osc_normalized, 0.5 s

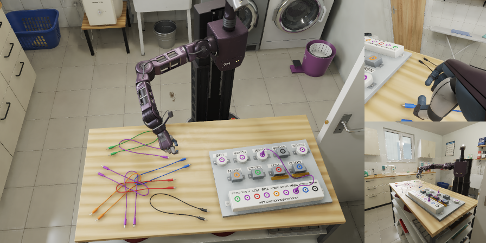R 495 -442 129, 19 52 -84, 97 -24 7, 12, tips 14 22 90, 14 57 91, 5 37 62, -8 34 56, -18 33 50. Base. Camera 1304 -670 1427, -58 18 -79, 33 94 -3

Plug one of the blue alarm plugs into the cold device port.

[0.008, -0.005, -0.506, -0.152, 0.100, 0.378, 0.69, 0.000, 0.000, 0.000, 0.000, 0.000, 0.000, 0.000, 0.000, 0.000, 0.000, 0.000, 0.000, 0.000, 0.000, 0.000, 0.000, 0.000, 0.000]
